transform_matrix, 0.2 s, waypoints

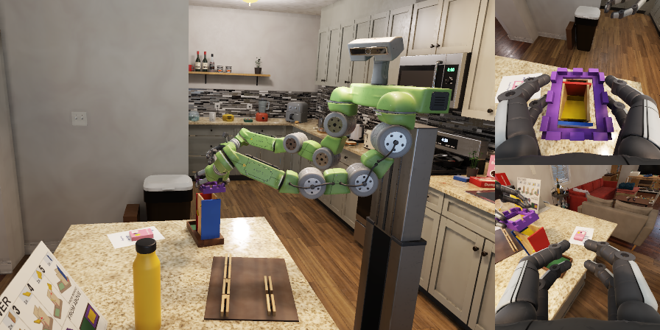R 619 -450 1201, 74 55 -37, 60 -80 0, 20, tips 19 -18 147, 18 18 147, -18 18 147, -18 -18 146. L 658 -157 1181, 17 -80 -57, -98 -21 0, 82, tips 19 49 147, 18 -49 146, -18 -52 146, -18 52 146. Base. Camera 811 1318 1620, -20 -95 -24, -98 19 4
right matrix: 0.299 0.596 0.745 0.619 0.221 -0.803 0.554 -0.450 0.928 -0.001 -0.372 1.201; gripper: 0.020; thumb: 0.019 -0.018 0.147; index: 0.018 0.018 0.147; middle: -0.018 0.018 0.147; ring: -0.018 -0.018 0.146
left matrix: 0.122 -0.978 0.168 0.658 -0.561 -0.208 -0.801 -0.157 0.819 0.003 -0.574 1.181; gripper: 0.082; thumb: 0.019 0.049 0.147; index: 0.018 -0.049 0.146; middle: -0.018 -0.052 0.146; ring: -0.018 0.052 0.146
base: 0.000 0.000 0.000

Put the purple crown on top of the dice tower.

right matrix: 0.298 0.598 0.744 0.619 0.221 -0.802 0.555 -0.449 0.929 -0.001 -0.371 1.202; thumb: 0.019 -0.019 0.146; index: 0.018 0.019 0.147; ring: -0.018 -0.019 0.146
left matrix: 0.103 -0.985 0.140 0.667 -0.566 -0.174 -0.806 -0.168 0.818 0.004 -0.575 1.165; gripper: 0.083; index: 0.018 -0.050 0.147; middle: -0.018 -0.029 0.145; ring: -0.018 0.028 0.145
